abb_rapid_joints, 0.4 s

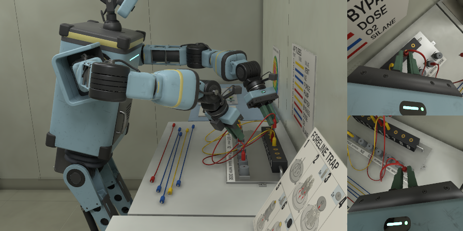R joints 118 68 -115 114 85 -39 5, 508 -276 157, 46 40 -79, 67 -74 2, 12. L joints 103 -3 -97 53 90 -46 2, 636 -128 159, 38 -48 -79, -81 -59 -4, 12. Torso joints 488. Base. Camera 460 -1527 570, -12 96 -26, 99 11 -5
T_ROB_R: MoveAbsJ [118.0,67.6,-114.8,113.8,85.3,-39.0,4.7], vmax, fine, tool0;
T_ROB_R: g_MoveTo 12.3;
T_ROB_L: MoveAbsJ [103.1,-2.7,-97.1,52.9,89.5,-46.0,2.4], vmax, fine, tool0;
T_ROB_L: g_MoveTo 12.3;
Set_torso [487.9];
Set_base [0.0,0.0,0.0];

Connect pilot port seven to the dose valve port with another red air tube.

T_ROB_R: MoveAbsJ [110.8,63.4,-115.9,107.1,85.5,-32.2,2.0], vmax, fine, tool0;
T_ROB_R: g_MoveTo 0.3;
T_ROB_L: MoveAbsJ [96.8,-3.0,-96.4,47.5,90.6,-42.9,-4.7], vmax, fine, tool0;
T_ROB_L: g_MoveTo 0.3;
Set_torso [488.8];
Set_base [-0.1,0.0,0.0];
